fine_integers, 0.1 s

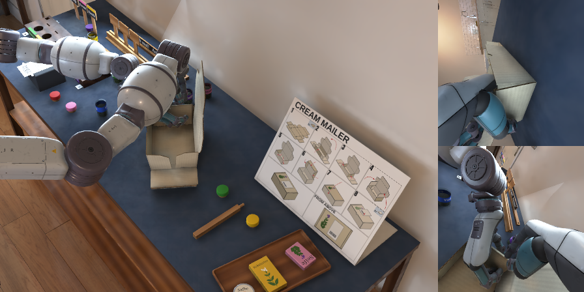R 857 144 120, 10 -16 -98, 26 96 -13, 0, tips 19 49 151, 32 66 154, 5 64 155. L 856 147 40, 82 -11 -57, 19 98 9, 29, tips 19 -34 152, 30 -85 154, 6 -82 154. Base. Camera 502 -1241 1324, 24 66 -71, 94 -34 0
85721,14363,11966,3844,29904,-2244,0,1924,4918,15076,3219,6635,15441,527,6420,15469,85638,14738,3987,2619,21577,-84,2926,1870,-3405,15217,2995,-8545,15352,552,-8198,15370,0,0,0

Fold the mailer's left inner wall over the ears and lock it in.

85680,14380,11618,3842,29930,-2253,0,2020,5685,14768,3172,6025,15190,526,6118,15267,85579,14776,3618,2620,21605,-78,3642,2124,-3164,15322,2997,-9330,15462,554,-8301,15461,5,4,0
